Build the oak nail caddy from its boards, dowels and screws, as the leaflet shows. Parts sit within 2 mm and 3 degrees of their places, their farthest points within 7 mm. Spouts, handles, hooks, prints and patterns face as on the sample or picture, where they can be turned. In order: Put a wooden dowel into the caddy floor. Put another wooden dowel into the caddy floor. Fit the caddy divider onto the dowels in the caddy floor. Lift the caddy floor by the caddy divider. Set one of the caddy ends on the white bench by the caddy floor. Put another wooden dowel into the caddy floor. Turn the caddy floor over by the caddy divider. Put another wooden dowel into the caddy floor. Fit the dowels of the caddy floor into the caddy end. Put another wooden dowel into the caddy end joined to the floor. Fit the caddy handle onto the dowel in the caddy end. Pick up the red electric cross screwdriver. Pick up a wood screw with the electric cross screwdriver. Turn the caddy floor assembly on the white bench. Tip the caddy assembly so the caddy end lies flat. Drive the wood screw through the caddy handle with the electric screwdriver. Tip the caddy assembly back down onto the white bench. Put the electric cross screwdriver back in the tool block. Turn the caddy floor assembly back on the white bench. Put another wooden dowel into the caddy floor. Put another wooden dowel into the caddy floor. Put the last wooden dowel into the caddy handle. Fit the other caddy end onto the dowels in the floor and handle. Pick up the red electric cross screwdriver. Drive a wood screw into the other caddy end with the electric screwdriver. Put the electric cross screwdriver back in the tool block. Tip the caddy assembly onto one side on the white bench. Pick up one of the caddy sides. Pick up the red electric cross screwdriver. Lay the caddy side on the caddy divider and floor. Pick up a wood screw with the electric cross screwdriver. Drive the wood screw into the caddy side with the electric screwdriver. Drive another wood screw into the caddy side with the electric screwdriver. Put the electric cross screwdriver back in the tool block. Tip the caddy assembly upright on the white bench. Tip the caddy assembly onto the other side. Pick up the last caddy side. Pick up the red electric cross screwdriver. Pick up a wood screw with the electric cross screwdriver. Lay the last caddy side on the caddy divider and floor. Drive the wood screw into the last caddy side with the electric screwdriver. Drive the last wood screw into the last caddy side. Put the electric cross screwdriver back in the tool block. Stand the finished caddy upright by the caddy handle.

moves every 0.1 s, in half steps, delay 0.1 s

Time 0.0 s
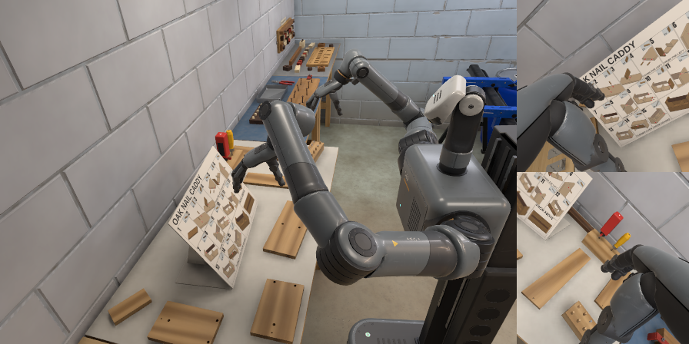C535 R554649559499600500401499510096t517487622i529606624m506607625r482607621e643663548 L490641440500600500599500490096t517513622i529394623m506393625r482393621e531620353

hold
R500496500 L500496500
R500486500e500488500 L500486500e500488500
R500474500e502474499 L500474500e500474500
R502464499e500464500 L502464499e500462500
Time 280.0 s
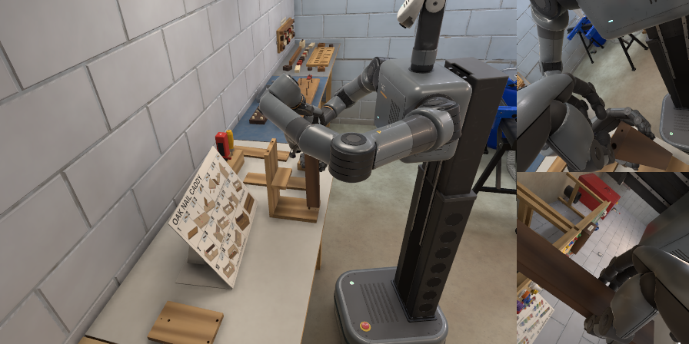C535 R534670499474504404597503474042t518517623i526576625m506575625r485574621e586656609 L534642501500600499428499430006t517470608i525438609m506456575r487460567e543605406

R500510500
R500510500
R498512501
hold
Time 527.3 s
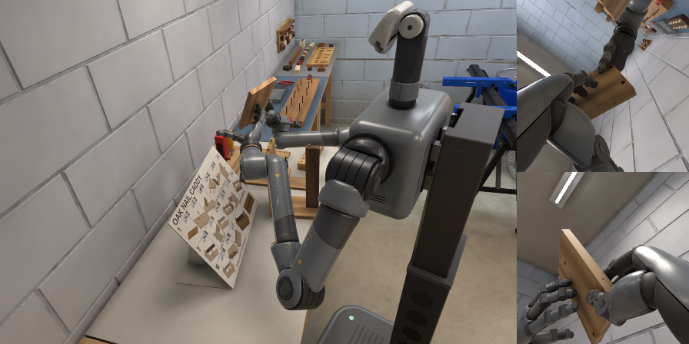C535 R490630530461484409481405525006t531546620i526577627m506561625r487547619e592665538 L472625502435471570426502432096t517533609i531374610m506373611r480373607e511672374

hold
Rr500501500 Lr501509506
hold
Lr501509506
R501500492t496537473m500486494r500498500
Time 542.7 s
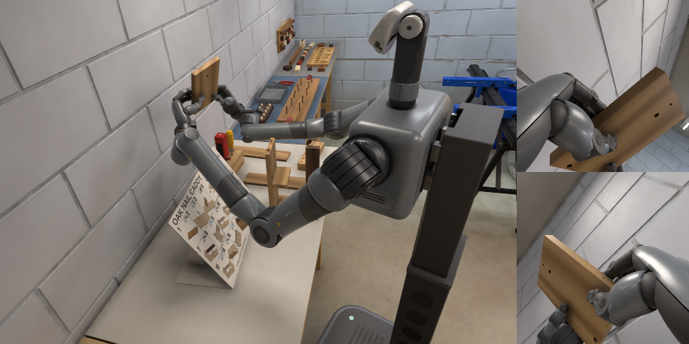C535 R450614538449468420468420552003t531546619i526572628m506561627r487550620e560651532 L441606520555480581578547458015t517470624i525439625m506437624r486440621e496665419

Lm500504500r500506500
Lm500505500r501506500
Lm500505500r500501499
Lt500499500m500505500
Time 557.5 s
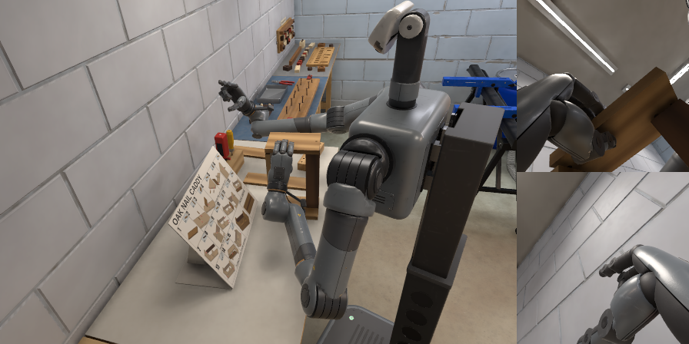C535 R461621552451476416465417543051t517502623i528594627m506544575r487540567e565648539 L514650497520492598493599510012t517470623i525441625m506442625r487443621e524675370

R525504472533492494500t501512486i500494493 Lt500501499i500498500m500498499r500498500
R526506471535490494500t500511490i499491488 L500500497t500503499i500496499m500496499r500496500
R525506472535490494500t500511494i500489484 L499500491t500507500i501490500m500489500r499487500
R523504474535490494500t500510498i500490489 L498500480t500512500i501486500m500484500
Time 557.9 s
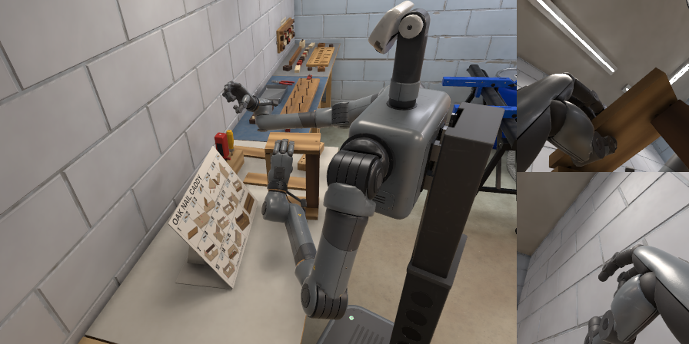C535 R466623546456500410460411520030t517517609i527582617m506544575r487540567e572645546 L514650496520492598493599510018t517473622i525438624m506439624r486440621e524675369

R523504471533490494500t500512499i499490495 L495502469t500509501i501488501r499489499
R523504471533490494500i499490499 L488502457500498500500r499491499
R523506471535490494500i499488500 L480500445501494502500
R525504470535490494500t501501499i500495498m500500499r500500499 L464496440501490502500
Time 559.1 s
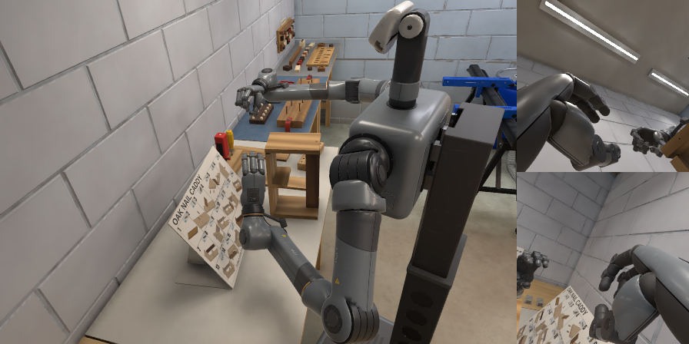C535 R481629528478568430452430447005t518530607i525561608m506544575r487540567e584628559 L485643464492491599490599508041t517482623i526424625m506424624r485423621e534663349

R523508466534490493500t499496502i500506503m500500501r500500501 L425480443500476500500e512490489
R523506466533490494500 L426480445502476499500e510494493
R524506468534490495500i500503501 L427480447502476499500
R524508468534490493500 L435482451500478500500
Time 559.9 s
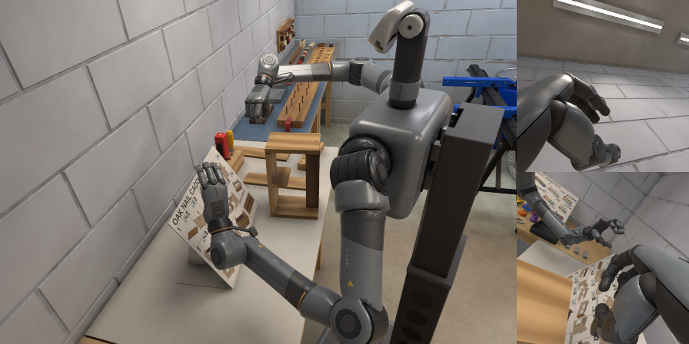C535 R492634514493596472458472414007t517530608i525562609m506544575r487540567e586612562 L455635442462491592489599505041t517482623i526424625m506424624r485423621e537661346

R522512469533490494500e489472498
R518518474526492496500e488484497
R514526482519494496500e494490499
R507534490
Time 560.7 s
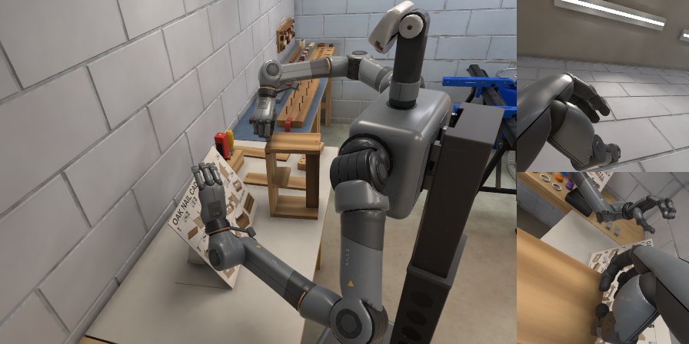C535 R498644507500600500465500407007t517530608i525562609m506544575r487540567e584607561 L454635442461491591489599504041t517482623i526424625m506424624r485423621e537662346

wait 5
R500500500 L501500502
hold
hold
hold
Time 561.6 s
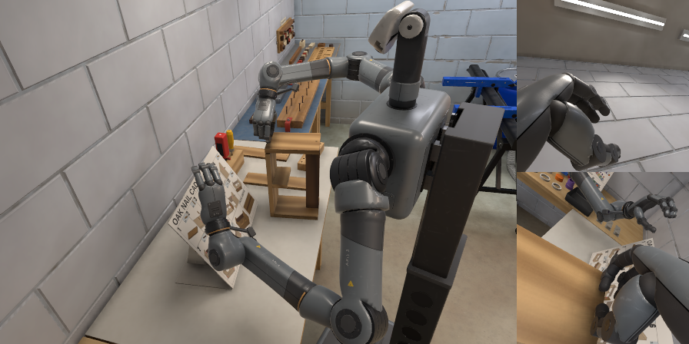C535 R498645507499600500465500407007t517530608i525562609m506544575r487540567e584607561 L454635442461491591489599504041t517482623i526424625m506424624r485423621e537662346

R499502496
R501506492
R501512492500502500500
R500518493
R499522496
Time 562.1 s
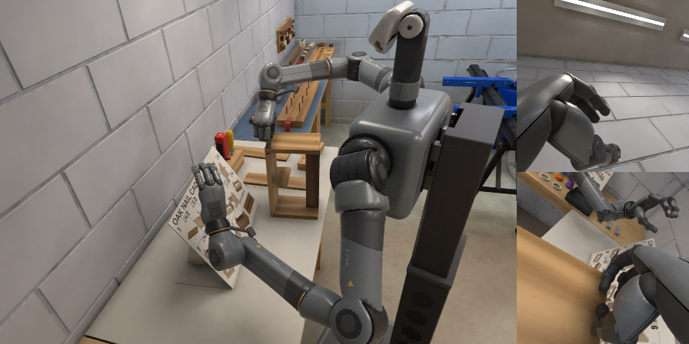C535 R498647506499600500464500407007t517530608i525562609m506544575r487540567e584608561 L454635442461491591489599504041t517482623i526424625m506424624r485423621e537662346

R500524500
R500532500
R500538500
R501540502i500501502
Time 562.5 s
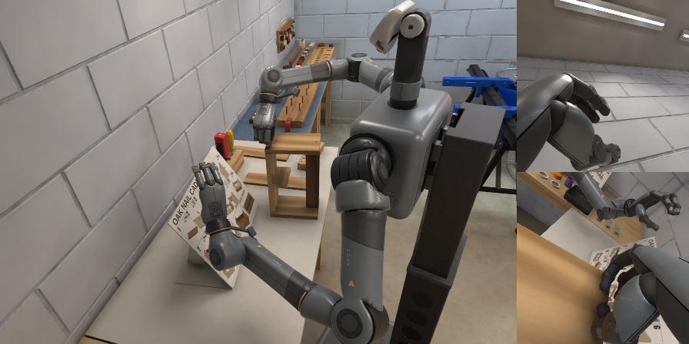C535 R498649506499600500463499407006t517531606i525562608m506544575r487540567e583609561 L454635442461491591488599504041t517482623i526424625m506424624r485423621e537662346

R500542503t500499503
R500542503t500501502i500500502r500500499
Rt501505500i500497500m500500497r500500497
Rt501509498i499493498
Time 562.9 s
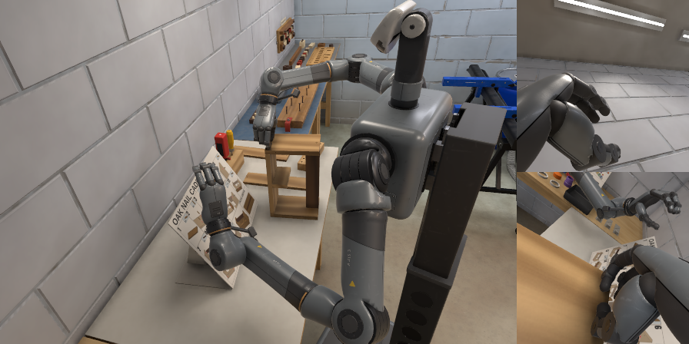C535 R498649506498600500463499407006t517530605i525562607m506544575r487540567e583609561 L455635441461491591488599505041t517482623i526424625m506424624r485423621e537662346

Rt501511498i499491498m500500497r500500497
Rm500500497r500500497
Rt501505501i500497501m500500497r500500497
Rt500499503i500500503m500500497r500500497
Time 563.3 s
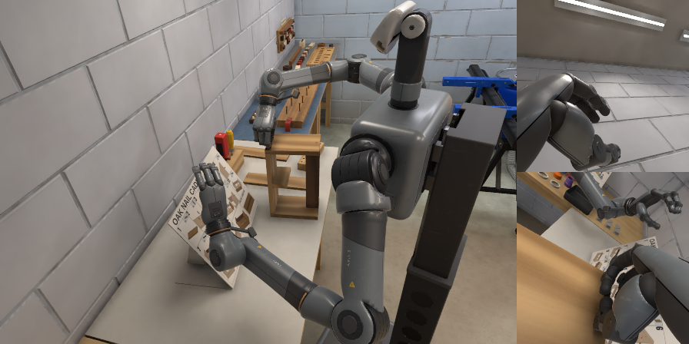C535 R497650505499600499464499407000t518539602i525556604m506544571r487540563e583610561 L454635441461491591488599505041t517482623i526424625m506424624r485423621e537662346

R501526509t500495504i500503504m500500497r500500497
R501518509t499494504i500504504m500500497
R503500508t499493504m500500497r500501498
R509484506502500499500t499492504i500505504
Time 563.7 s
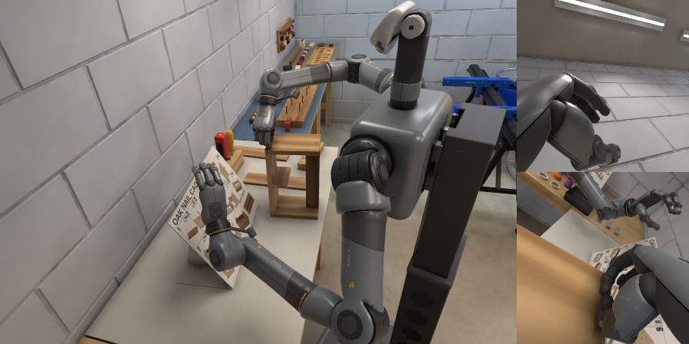C535 R497650505499600499464499407000t518540603i525556604m506544567r487540559e583610561 L454635441460491591489599505041t517482623i526424625m506424624r485423621e537662346

R528480497m500500501r500501501
R550482491t500496502i500503502m500500509r500499508
R571494486t500497501i500503501
R581502486
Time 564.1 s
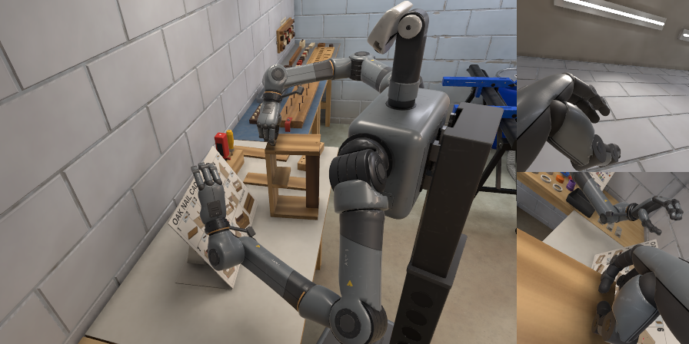C535 R505647504499600500464499407004t517532607i525561609m506543571r487540563e592607563 L454635442461491592489599504041t517482623i526424625m506424624r485423621e537662346

R584506486
R582506487
R573508489
R561510488
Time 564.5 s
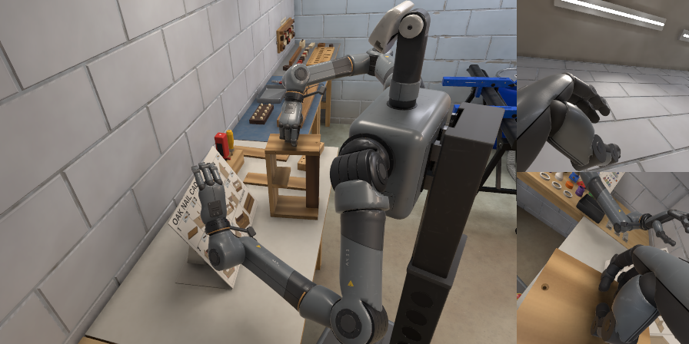C535 R523648501499600500463500407006t517530607i525563609m506544575r487540566e608604564 L454635442461491592489599504041t517482623i526424625m506424624r485423621e537662346

R539514492
R518520497
R506526501t500499501
R501534502
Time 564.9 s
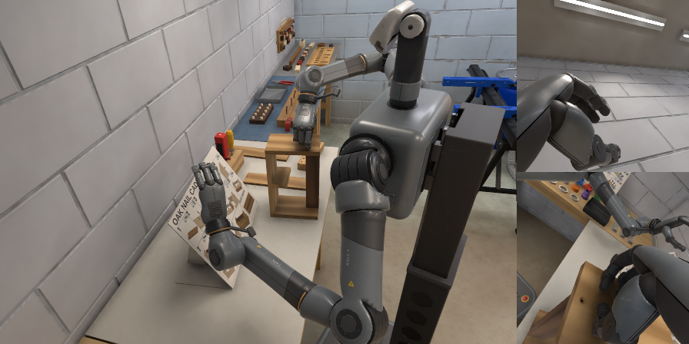C535 R530650500499600500463499407005t517531606i525562608m506544575r487540566e613603563 L454635441461491592489599505041t517482623i526424625m506424624r485423621e537662346

R500538503i500501502
R500542503t501498504i500501503
R501542504
Ri500502505
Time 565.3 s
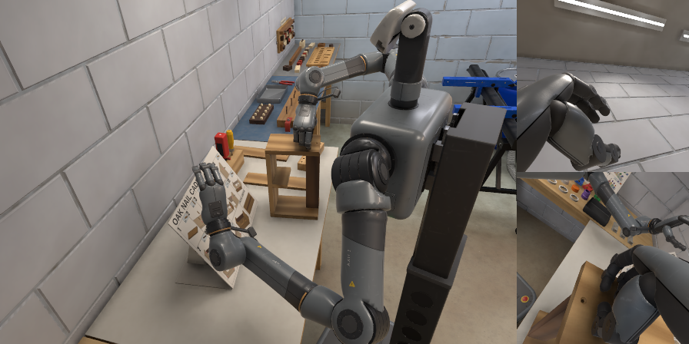C535 R530650499499600500463499407005t517531604i525561606m506544575r487540566e613604564 L454635441461491591488599505041t517482623i526424625m506424624r485423621e537662346

hold
Rt501497506i500503506
hold
Rt501497507i500504507
Rt501496507i500505507
R500536507t501496508
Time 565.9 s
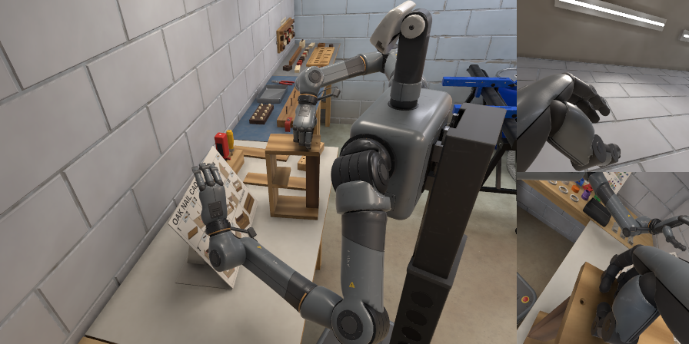C535 R530650499499600499463499407005t517531606i525560607m506544575r487540566e613604564 L454635441461491591488599505041t517482623i526424625m506424624r485423621e537662346

R500526507i501506506
R499510506i501507506
R494496505t501494506
R473490500t500492505
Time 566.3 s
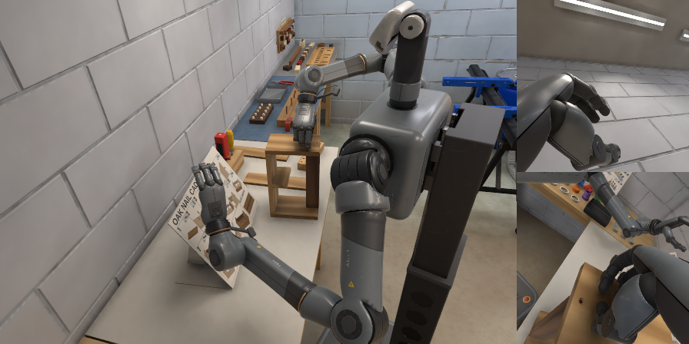C535 R530648500500600500464500407006t519531611i525564612m506544575r487540566e612603564 L454635442461491591489599504041t517482623i526424625m506424624r485423621e537662346

R469494498t499494502i500504501
R482498498t499498499i500498497
Rt499502496i500496496
Rt500503495i500496496
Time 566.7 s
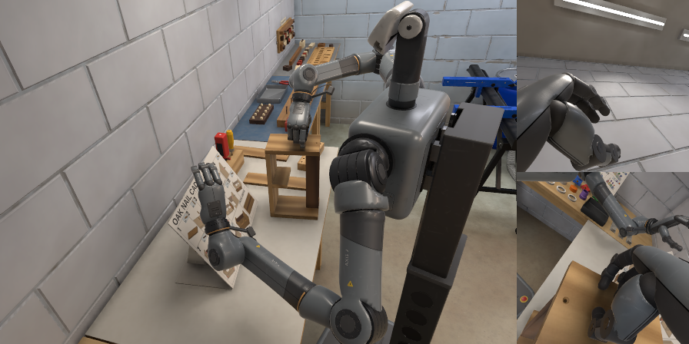C535 R526647500500600500464500407012t518526612i526566612m506544575r487540566e608604564 L453635442461491591489599504041t517482623i526424625m506424624r485423621e537662346

Rt500503496 L503498500
R496498501t500502498
R487494499498502497500
R482492498496504498500
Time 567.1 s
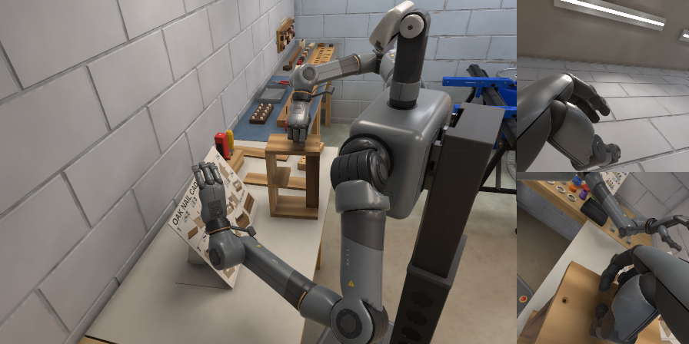C535 R525647500500600499463499407007t518530608i525563609m506544575r487540566e608604564 L454634442461491592489599504041t517482623i526424625m506424624r485423621e537662346

R480492497496504498500
R463494497
R436498497
R416500496
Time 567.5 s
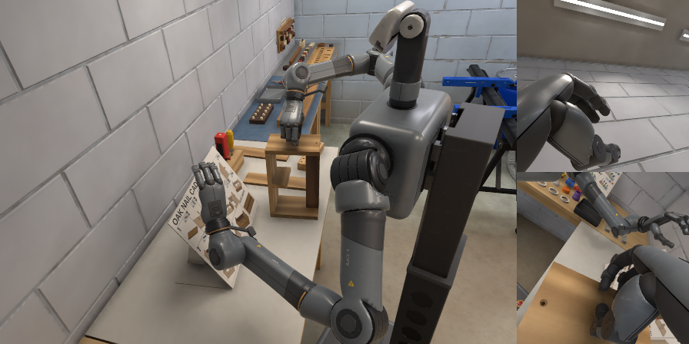C535 R516645499502600497461498408007t518530608i525563609m506544575r487540566e598606564 L454634442461491591488599504041t517482623i526424625m506424624r485423621e537662346

R410502496
R418504495
R433508496
R456514497
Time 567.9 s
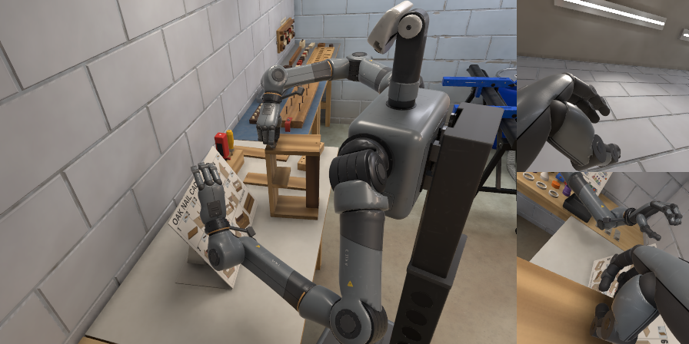C535 R500646498502600497462498408007t518530608i525563609m506544575r487540566e584608562 L453635442460491591489599504041t517482623i526424625m506424624r485423621e537662346

R480520500
R494524502
R500526503
R500526500
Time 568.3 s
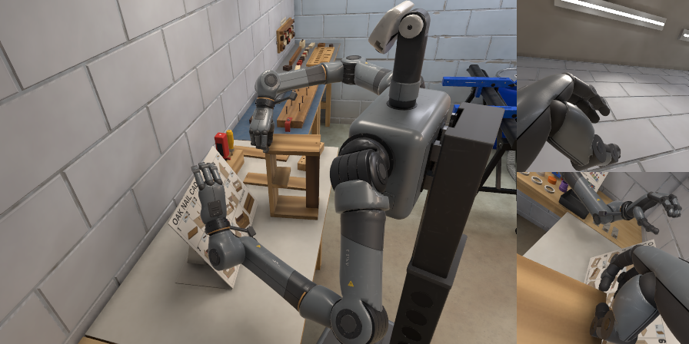C535 R495649498501600497461497408006t518530606i525563608m506544575r487540566e579610560 L454634442461491591489599504041t517482623i526424625m506424624r485423621e537662346

R500530500
R500532500
Rt499500503
Rt499500504i500501502
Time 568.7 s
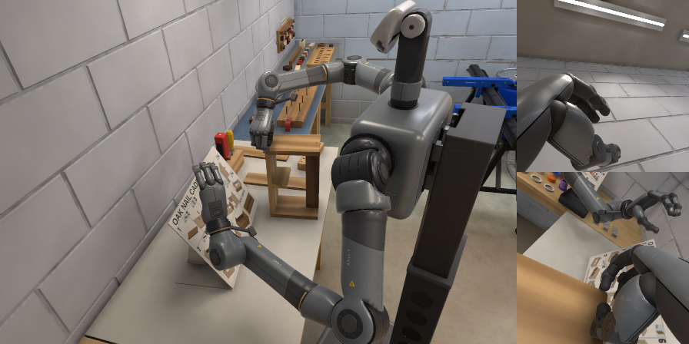C535 R495649498501600497461498408006t517530605i525562608m506544575r487540566e579610560 L454634442461491592488599505041t517482623i526424625m506424624r485423621e537662346

hold
Rt499500505i500501503
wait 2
R501530502t499499505i500501503
R501524502
R503512500500496500500
R506496498502496503500i500502502
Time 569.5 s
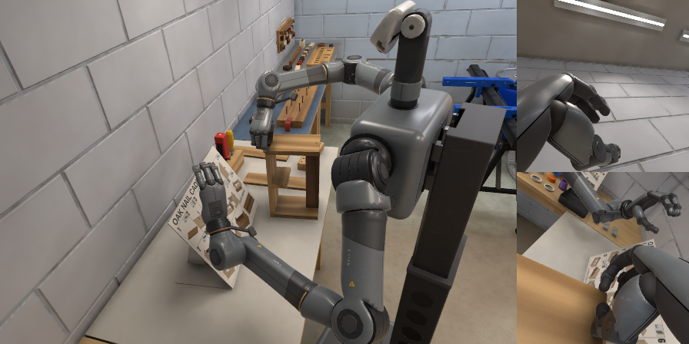C535 R495649498501600497461498408005t517531607i525562609m506544575r487540566e579610560 L454635441461491591488599505041t517482623i526424625m506424624r485423621e537662346

R506476498504496502500t500498504
R506458498504496502500i500501499
R506454498t501500498i500499498
R503468498 L502500499
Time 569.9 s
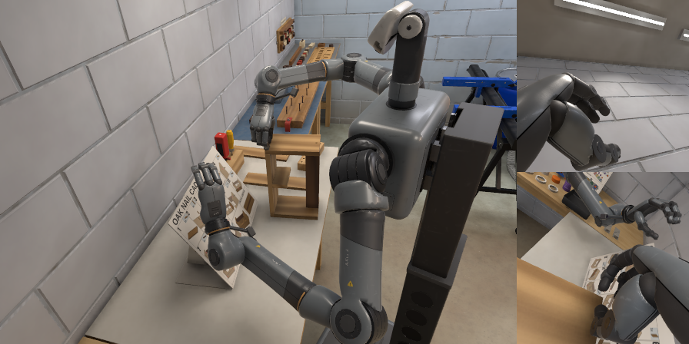C535 R496643498499600500464500407008t517529611i525564610m506544575r487540566e579606560 L454635442461491591489599504041t517482623i526424625m506424624r485423621e537662346

R500482500t500501497
Rt500500498
hold
hold
